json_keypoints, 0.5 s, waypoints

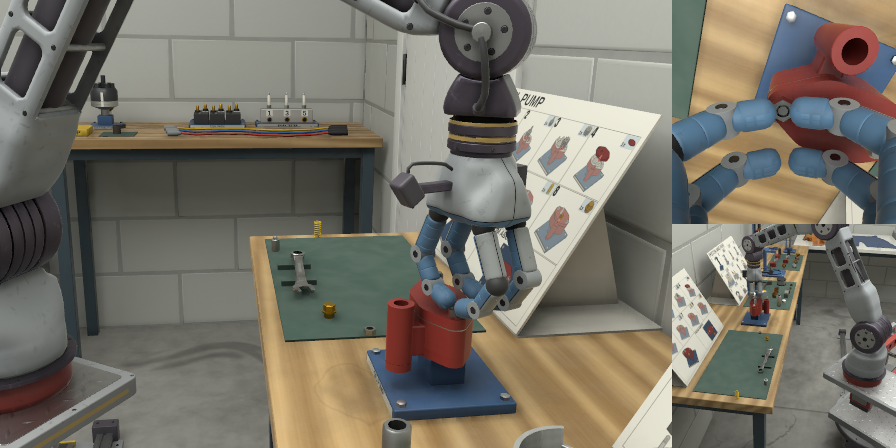R 390 -570 96, 0 0 -100, 55 84 0, 7, tips 18 -12 131, 18 12 131, -18 10 131, -18 -10 131. Camera -215 -723 343, 87 42 -26, 44 -90 2
{"arm": {"points": [389.9, -569.7, 215.6, 382.5, -581.4, 95.6, 397.6, -558.4, 95.6], "thumb": [18.0, -11.9, 131.1], "index": [18.4, 11.6, 131.2], "middle": [-18.4, 10.3, 130.9], "ring": [-18.4, -10.1, 130.7]}}

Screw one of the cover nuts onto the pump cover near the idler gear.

{"arm": {"points": [390.2, -570.3, 215.7, 384.2, -578.5, 95.7, 396.2, -562.5, 95.7], "thumb": [18.3, -9.1, 128.1], "index": [18.4, 4.5, 127.4], "middle": [-18.4, 3.2, 127.2], "ring": [-18.4, -3.1, 127.0]}}
